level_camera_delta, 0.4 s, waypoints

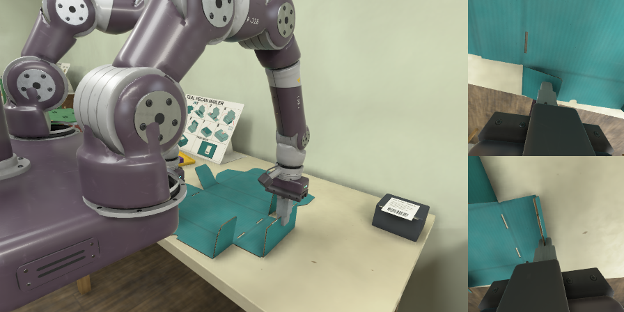R 148 382 650, 1 100 0, 80 0 -59, 2. L -171 410 733, -1 100 0, 80 1 -60, 0. Base. Camera 451, 2 32 95, 100 -5 0

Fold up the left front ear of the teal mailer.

R499502500500500500499 L503519499500500499500 B500500500
